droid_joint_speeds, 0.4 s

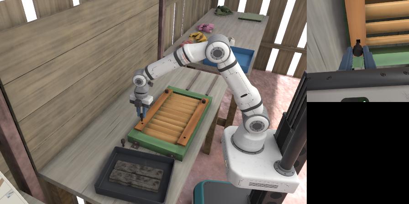R joints 5 30 95 0 56 104, 613 -45 921, -1 0 -100, -95 32 1, 21. Torso joints 426. Base. Camera 447 955 1733, 9 -81 -58, -99 -12 2

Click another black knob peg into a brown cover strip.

[0.00, 0.08, 0.06, 0.00, -0.14, 0.00, 1.00, 0.000, 0.000, 0.000, 0.000]
